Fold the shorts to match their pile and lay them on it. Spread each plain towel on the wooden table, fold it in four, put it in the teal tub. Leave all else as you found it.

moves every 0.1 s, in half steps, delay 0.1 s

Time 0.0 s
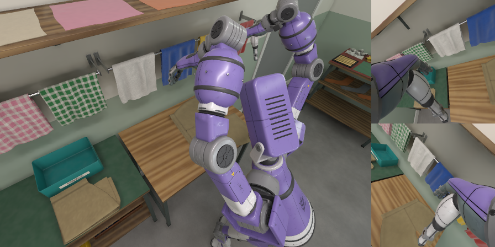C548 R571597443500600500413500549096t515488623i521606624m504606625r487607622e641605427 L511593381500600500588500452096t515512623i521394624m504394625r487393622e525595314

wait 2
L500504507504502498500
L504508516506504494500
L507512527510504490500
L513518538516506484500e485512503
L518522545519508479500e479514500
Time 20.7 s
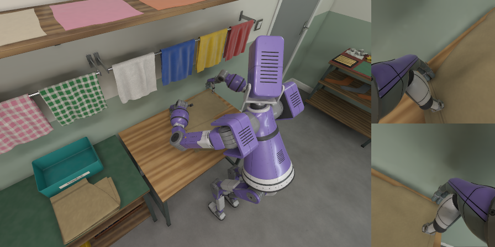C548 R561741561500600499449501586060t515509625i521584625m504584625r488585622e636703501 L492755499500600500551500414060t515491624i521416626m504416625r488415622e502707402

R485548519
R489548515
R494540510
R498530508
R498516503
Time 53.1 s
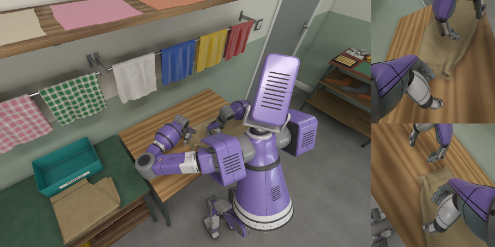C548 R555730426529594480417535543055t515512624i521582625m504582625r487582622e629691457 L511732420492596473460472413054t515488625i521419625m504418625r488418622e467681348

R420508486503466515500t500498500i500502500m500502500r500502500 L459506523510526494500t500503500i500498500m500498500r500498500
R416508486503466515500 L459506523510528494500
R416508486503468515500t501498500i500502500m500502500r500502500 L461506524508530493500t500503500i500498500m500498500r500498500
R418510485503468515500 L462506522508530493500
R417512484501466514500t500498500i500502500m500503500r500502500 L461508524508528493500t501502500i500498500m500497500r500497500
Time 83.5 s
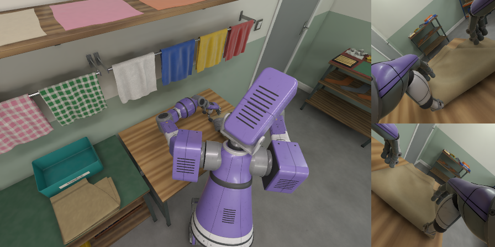C548 R583739446513599510578484560060t515509625i521584625m503584625r487585622e626669417 L562739483515599506409516462059t515490625i521416626m504416626r488416621e481689420

R505540507498496503500 L509542505499500502500
R507540508499496502500 L509542505498500503500
R505538507499496502500 L509538505
R504534505498496503500 L507534504501500503500
R502526504499496502500 L503526502
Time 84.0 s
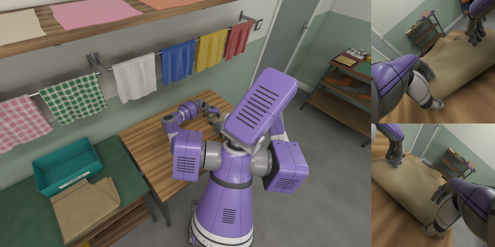C548 R584749448510599508576487564060t515509625i521584625m503584625r487585622e626672416 L564750484512599504409513462059t515490625i521416626m504416626r488416621e487693421

R502520504 L503518502
L502508501499500502500
L500504500
hold
R500500500499500502500
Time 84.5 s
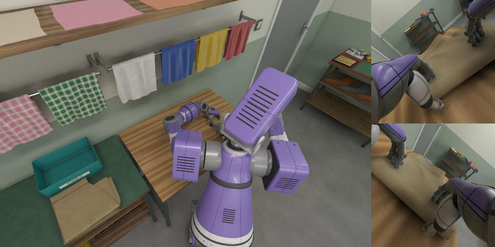C548 R584753449510599508575487565060t515509625i521584625m503584625r487585622e626675416 L565753485511599504408512462059t515490625i521416626m504416626r488416621e490694421

hold
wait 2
R500502500 L500502500
R500504500 L502506501
R502506501 L502508501
R502506501 L500506500
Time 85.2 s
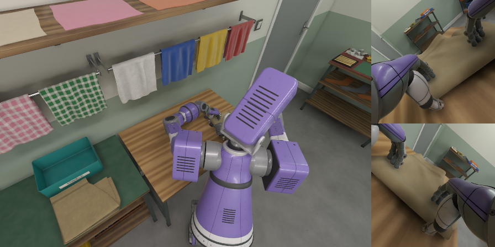C548 R584753449509599508575488565060t515509625i521584625m503584625r487585622e626675416 L565754485511599504408512462059t515490625i521416626m504416626r488416621e490695421

R501508498 L500506500
R500506500 L502508501
R502506501 L502508501
R502506501m501501500 L500508500
R500506500 L500508500
